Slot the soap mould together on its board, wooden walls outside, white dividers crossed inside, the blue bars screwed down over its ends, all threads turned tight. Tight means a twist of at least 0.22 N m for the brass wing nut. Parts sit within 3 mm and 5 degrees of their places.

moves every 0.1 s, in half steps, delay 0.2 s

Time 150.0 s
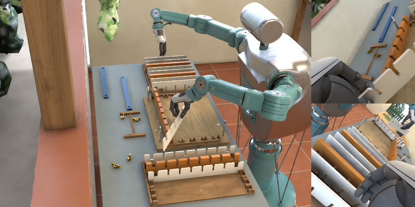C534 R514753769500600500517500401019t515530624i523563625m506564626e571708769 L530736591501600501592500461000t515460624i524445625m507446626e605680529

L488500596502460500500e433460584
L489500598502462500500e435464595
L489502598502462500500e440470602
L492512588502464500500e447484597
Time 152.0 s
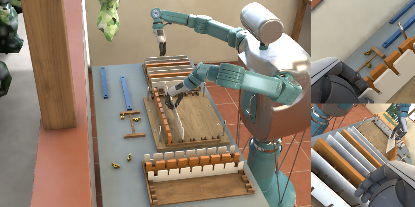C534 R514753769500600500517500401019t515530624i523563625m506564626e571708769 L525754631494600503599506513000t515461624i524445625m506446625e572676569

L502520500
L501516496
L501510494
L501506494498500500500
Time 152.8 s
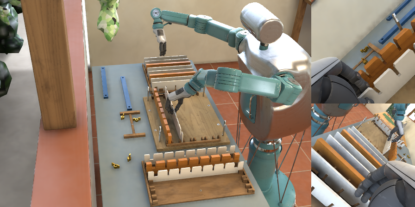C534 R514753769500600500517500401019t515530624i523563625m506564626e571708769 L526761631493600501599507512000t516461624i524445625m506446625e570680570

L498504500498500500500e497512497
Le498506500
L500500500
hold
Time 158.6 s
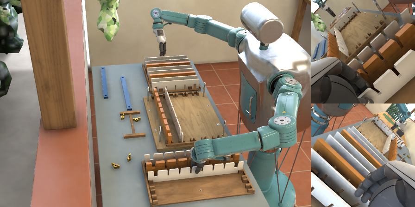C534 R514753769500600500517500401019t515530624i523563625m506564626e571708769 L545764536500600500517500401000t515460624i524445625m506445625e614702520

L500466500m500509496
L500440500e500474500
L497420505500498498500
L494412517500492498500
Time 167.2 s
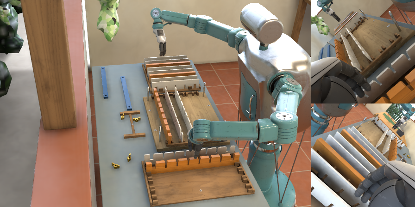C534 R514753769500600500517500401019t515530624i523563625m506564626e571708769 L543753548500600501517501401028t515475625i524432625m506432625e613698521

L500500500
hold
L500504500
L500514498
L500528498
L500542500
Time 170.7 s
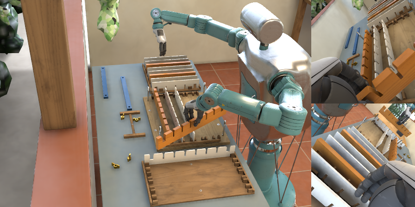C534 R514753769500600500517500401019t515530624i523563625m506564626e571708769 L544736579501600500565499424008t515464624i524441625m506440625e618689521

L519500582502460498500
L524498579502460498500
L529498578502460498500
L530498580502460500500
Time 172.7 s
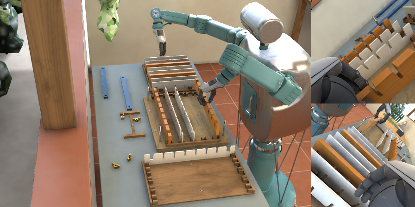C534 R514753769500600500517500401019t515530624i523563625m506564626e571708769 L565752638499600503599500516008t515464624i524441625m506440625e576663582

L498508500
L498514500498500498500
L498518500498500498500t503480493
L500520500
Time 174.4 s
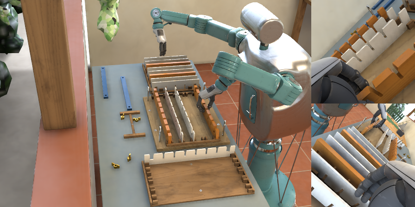C534 R514753769500600500517500401019t515530624i523563625m506564626e571708769 L565761638501600500599499517008t515464624i524441625m506441625e571673585

L500500502t501500500i500500501m500501500
Lt500501500i500499500m500499500
L500500500t500501500i500498500m500498500
Lt500501499i500498499m500497499
L500498500t500502500i500497500m500497500
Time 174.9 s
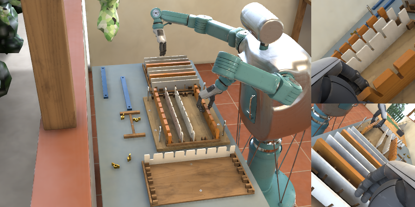C534 R514753769500600500517500401019t515530624i523563625m506564626e571708769 L565761638501600500599499517011t515467625i524440626m507440626e571672585

L500486500t500507500i500494500m500494500
L498472498t500503500i500498500m500499500
L495456493500504500500
L489446485500512500500
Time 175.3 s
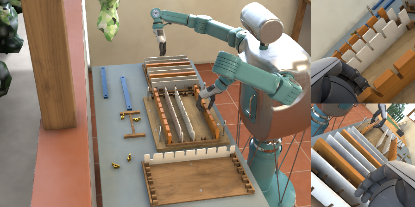C534 R514753769500600500517500401019t515530624i523563625m506564626e571708769 L565759638501600500599499517021t515471625i524435626m507435625e572671583

L481446474500520500500t500499500
L473452462500528500500
L470464451500534500500e546494397
L467478442500536502500e551504394
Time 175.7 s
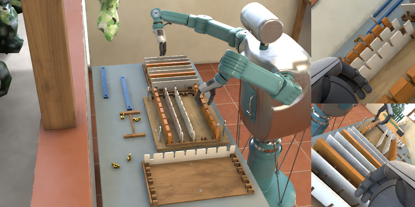C534 R514753769500600500517500401019t515530624i523563625m506564626e571708769 L562749634501600500600499507020t515471625i524436625m507436625e578666569

L469490436500538502500
L471496435500538500500
L471500433500538500500
L472500431500538500500
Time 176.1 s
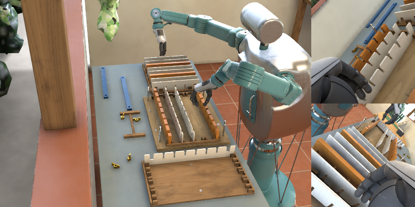C534 R514753769500600500517500401019t515530624i523563625m506564626e571708769 L555744621501600499598499480019t515471625i524436625m507436625e590669546

L472500431500538500500
L472500431500538500500e561526445
L474500431500538500500
L474500431500538502500
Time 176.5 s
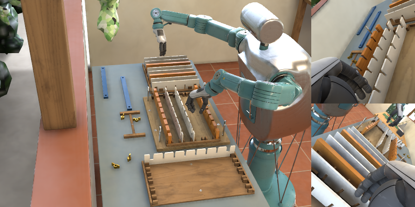C534 R514753769500600500517500401019t515530624i523563625m506564626e571708769 L550744609501600500590499457019t515471625i524436625m507436625e600675534

L476500430498540502500
L480500428498540502500
L482500429500540500500
L484500429500538500500
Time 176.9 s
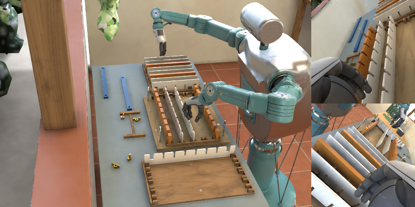C534 R514753769500600500517500401019t515530624i523563625m506564626e571708769 L545745594500600500575499434019t515471625i524436625m507436625e610682526

L486502430500538500500
L488504430500540502500
L490512432500540502500e492516498
L495522436498538500500
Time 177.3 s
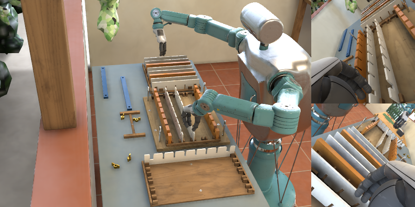C534 R514753769500600500517500401019t515530624i523563625m506564626e571708769 L541745577500600500551500414019t515471625i524436625m507436625e613691522

L499530445498536500500
L504532454500532500500
L503526468500522500500
L502518480498514500500
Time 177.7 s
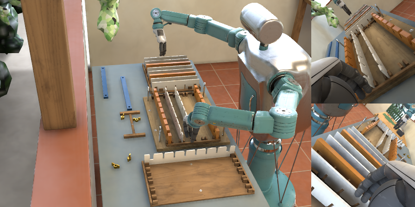C534 R514753769500600500517500401019t515530624i523563625m506564626e571708769 L540749566500600500529500404019t515471625i524436625m507436625e612694522

L502510490498508500500
hold
hold
hold
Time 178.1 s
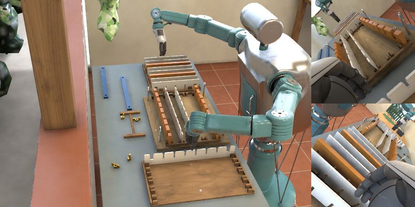C534 R514753769500600500517500401019t515530624i523563625m506564626e571708769 L541753561500600500517500401019t515471625i524436625m507436625e610696522

L498508500
L498520498
L498536498
L500546500t500496500i500503500m500502500
L500542500t500494500i500505500m500505500e496510501
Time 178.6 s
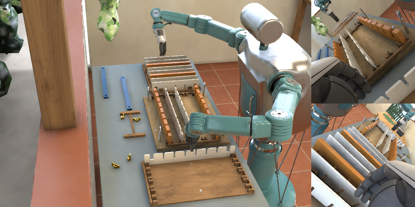C534 R514753769500600500517500401019t515530624i523563625m506564626e571708769 L541756560500600500517500401019t515471625i524436625m507436625e609698522

L500532500t500494500i500505500e498502502
L500516500t500494500i500505500m500505500
L500506500t500495500i500505500m500505500
Lt500495500i500505500m500505500
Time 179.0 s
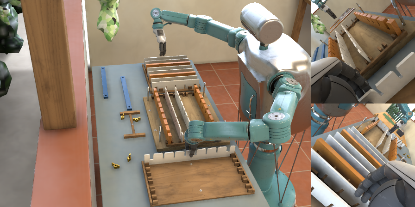C534 R514753769500600500517500401019t515530624i523563625m506564626e571708769 L541764560500600500517500401009t515465625i524441625m507441625e608699522

Lt500494500i500506500m500505500
Lt500495498i499502499m500501499
Lt501489496i498504498m499503498
Lt502483493i498506497m499506496
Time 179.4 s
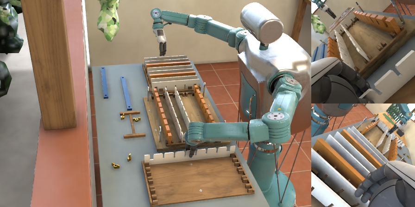C534 R514753769500600500517500401019t515530624i523563625m506564626e571708769 L541764560500600500517500401002t515462626i525445626m507445626e608699522

Lt502482493i498508497m499508496
Li498509496m499509496
L500494500
L500486500
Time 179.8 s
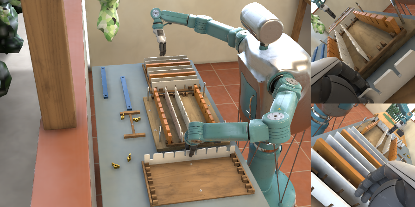C534 R514753769500600500517500401019t515530624i523563625m506564626e571708769 L541764560500600500517500401000t515460624i524445626m506445625e608699522

L500466500
L500440500
L499420504500496500500
L499414512500490500500
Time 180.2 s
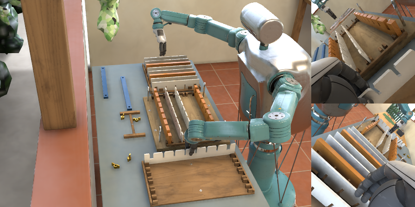C534 R514753769500600500517500401019t515530624i523563625m506564626e571708769 L541759560500600500517500401000t515460624i523445625m506445625e609697522

L499422526500482500500e515466499
L498438538500474500500
L498454549500468498500
L499466555500464498500
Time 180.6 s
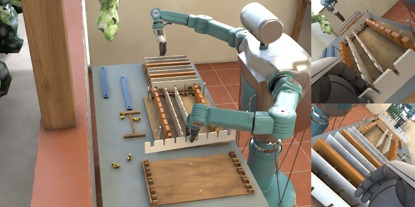C534 R514753769500600500517500401019t515530624i523563625m506564626e571708769 L540744563500600500524500403000t515460624i523445625m506445625e611693522

L499478561502462500500
L500488566502460500500
L502496568502460498500e496472509
L504498568502462498500e491466514
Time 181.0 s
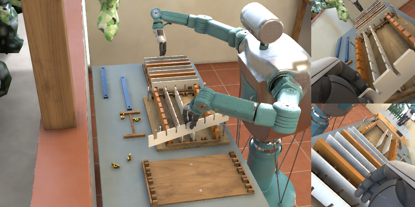C534 R514753769500600500517500401019t515530624i523563625m506564626e571708769 L540736574501600500547500412000t515460624i523445625m506445625e613688522

L506498569502462500500e488458520
L506500569502462500500e480458524
L506498569502460500500e472466527
L510500568502460498500e467470530
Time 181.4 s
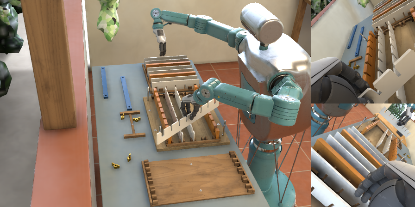C534 R514753769500600500517500401019t515530624i523563625m506564626e571708769 L541736590501600501573500431000t515460624i523445625m506445625e610678527

L512500568502460498500e463462539
L515500566502460500500e461454549
L516498567502460500500e459452557
L516498567502460500500
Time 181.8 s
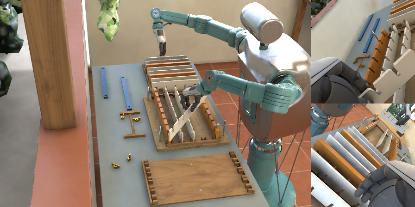C534 R514753769500600500517500401019t515530624i523563625m506564626e571708769 L542736603501600501587500451000t515460624i523445625m506445625e605673532

L516500567502462498500t501483494
L516500567502462498500
L518502567502460500500
L518504567502460500500e460464602
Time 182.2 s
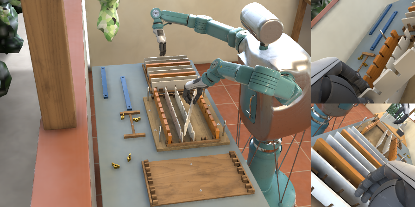C534 R514753769500600500517500401019t515530624i523563625m506564626e571708769 L546736617500600502597500478000t515460624i523445625m506445625e595664546

L516514561500464500500
L516528548500470500500
L513546533502478500500
L506560520502488500500
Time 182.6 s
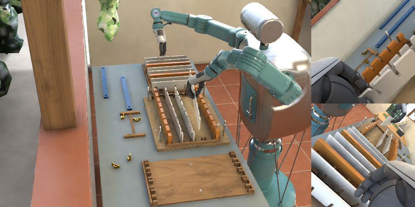C534 R514753769500600500517500401019t515530624i523563625m506564626e571708769 L550738632499600503600501508000t515460625i523445625m506445625e585657570

L502560509500494500500e470526535
L502546502e476528517
L500528500e482526500
hold
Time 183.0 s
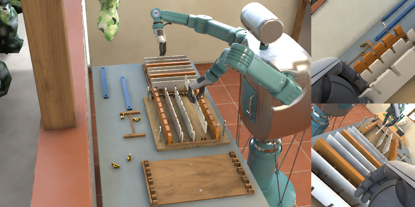C534 R514753769500600500517500401019t515530624i523563625m506564626e571708769 L551750636499600503599501517000t515460625i523445625m506445625e578662578

L500502500
hold
hold
L500504500
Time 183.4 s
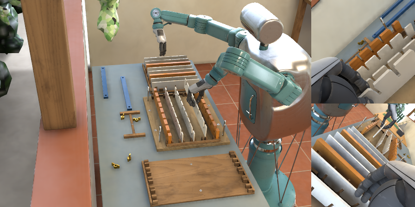C534 R514753769500600500517500401019t515530624i523563625m506564626e571708769 L551752636499600503599501517000t515460625i523445625m506445625e577664577

L500508500498500500500
L500514500
L500518500498502502500e487520503
L500522500e482532498
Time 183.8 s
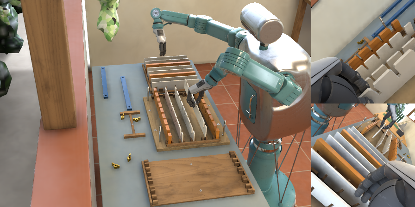C534 R514753769500600500517500401019t515530624i523563625m506564626e571708769 L551754636499600502599501517000t515460625i523445625m506445625e576665578

L500522500e482536498
L500520498e486530497
L501516496e489526494
L501510494e492522488
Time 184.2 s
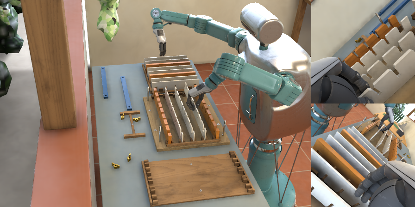C534 R514753769500600500517500401019t515530624i523563625m506564626e571708769 L551758636498600502599501516000t515460625i523445625m506445625e573670578

L501506494498500500500e493520492
L500506498496500499500e494516501
L500508502494500499500e494510511
L500510502e497504516
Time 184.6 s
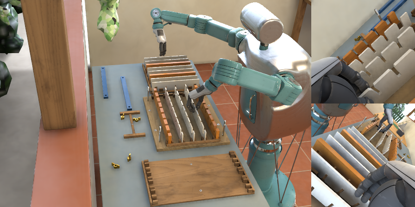C534 R514753769500600500517500401019t515530624i523563625m506564626e571708769 L551760635498600501599501516000t515460625i523445625m506445625e571675576

L500506502498500500500e499500514
L500502502e499502506
hold
hold
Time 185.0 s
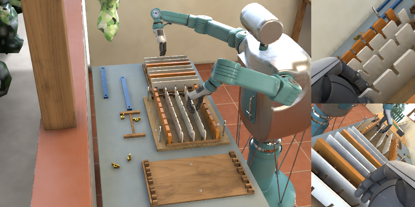C534 R514753769500600500517500401019t515530624i523563625m506564626e571708769 L551761636499600498599501516000t514460625i523445625m506445625e570676578

hold
hold
R500510500 Lt500491497i500504499m500505498
R502520500 L500500500t500499500i500501500m500501500
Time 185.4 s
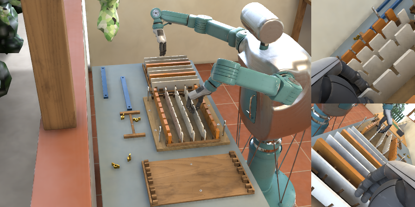C534 R514753769500600500517500401019t515530624i523563625m506564626e571708769 L551761636499600498599501516000t514460625i523445625m506445625e570676578

R502536500 Lt500501500i500499500m500499500
R500544502t500503500i500499501m500497500 Lt500501500i499498500m500498500
R500542502t500505500i500496501m500494500 Lt500502500i500498500m500498500
R500532500t500505500i500495500 L500498500t500502500i500497500m500497500
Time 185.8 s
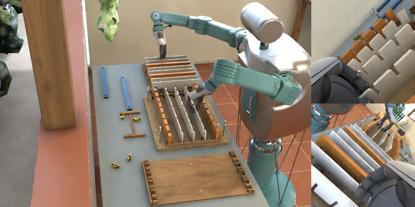C534 R514758769500600500517500401019t515530624i523563625m506564626e572709769 L551761636499600498599501516003t514462625i524444626m506444626e570676578

R500518500t500505500i500493500m500494500 L500486500t500508500i500494500m500494500
Rt500505500i500493500m500494500 L500468498t501506500i500496500m500496500
Rt500505500i500494500m500494500 L501448486500504500500t501504499
Rt500505500i500494499m500494499 L502434472500510500500
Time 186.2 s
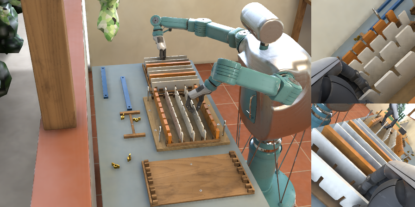C534 R514764769500600500517500401007t515536625i524557626m506557626e571712769 L551759636499600498599501516012t514466625i523439625m506439626e570676578

Rt500504498i500496498m500498498 L501432447500518500500
Rt501512495i499494497m500495496 L502438425500524500500e571468388
Rt502519492i498492496m499493495 L501456406500528500500
Rt502520492i497491496m499492496 L504474396500530498500
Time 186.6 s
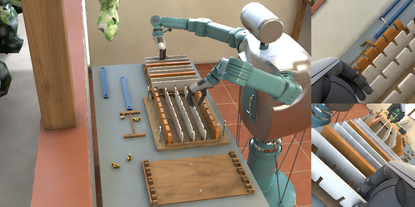C534 R514764769500600500517500401002t515537625i524553626m506554625e571712769 L551746628499600499600501506015t515469624i523438626m506438626e577669566

Ri497490496 L503490390500532498500
L502496386500532500500e618556378
L502496384500532500500e626562400
L504492384500532500500e626576418
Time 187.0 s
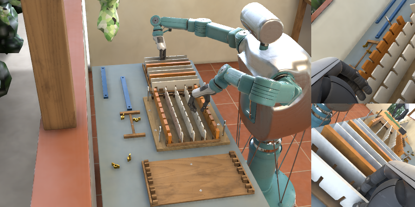C534 R514764769500600500517500401000t515539624i524553625m506554625e571712769 L552741602499600500598501481015t515469624i523438626m506438626e604675532

L502488384498532500500e613586438
L502486384498532500500e599578460
L504484384498534498500e583558477
L503484388498534500500
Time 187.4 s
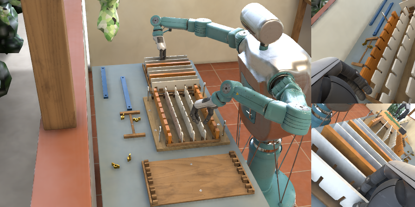C534 R514764769500600500517500401000t515539624i524553625m506554625e571712769 L553739581499600500592501462015t515469624i523438626m506438626e623688520

L502484396498530500500
L501486406498526500500
R500500500 L500488431498520500500
L501492455498514500500
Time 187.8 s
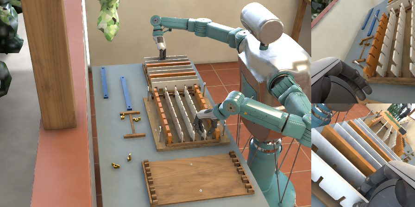C534 R514764769500600500517500401000t515539624i524553625m506554625e571712769 L554736556499600501580501440015t515469624i523438626m506438626e638699516

L501496478
hold
hold
hold
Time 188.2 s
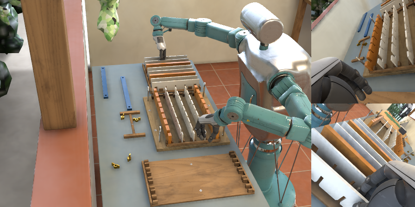C534 R514764769500600500517500401000t515539624i524553625m506554625e571712769 L554734550500600500576501436015t515469624i523438626m506438626e639699516

hold
R500490500
R500476500 L500500500500502500500
R500452500
R501428496
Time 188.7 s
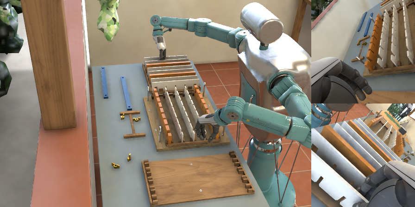C534 R514763769500600500517500401000t515539624i524553625m506554625e571712769 L554734550500600500577500436015t515469624i523438626m506438626e639699516

R501412484
R505408468e508466510
R508422444e517474514
R512442423e521484517
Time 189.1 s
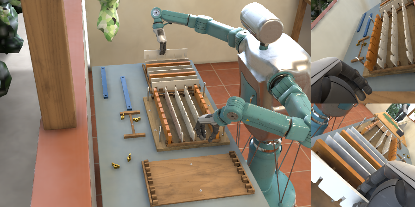C534 R514750768500600500517500401000t515539624i524553625m506554625e572707770 L554734550500600500576500435015t515469624i523438626m506438626e638699516

R514464405
R514482395
R513494388
R516498387
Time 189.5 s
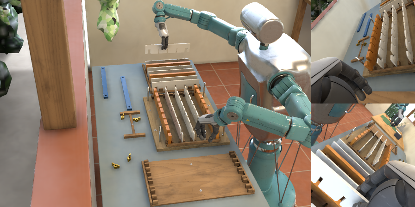C534 R517736750500600501517501401000t515539624i524553625m506554625e577704773 L554734550500600500576500435015t515469624i523438626m506438626e638699516

R516500385
R516502385
R514502386e481498486
R514500386
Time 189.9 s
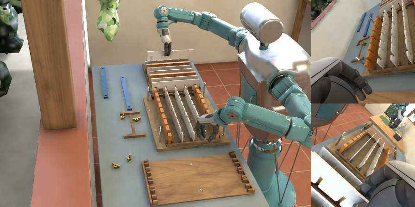C534 R520736729500600501517501401000t515539624i524553625m506554625e576705773 L554734550500600500576500435015t515469624i523438626m506438626e638699516

R514500384
R516502385
R516500387
R516500387498500502500e458494458
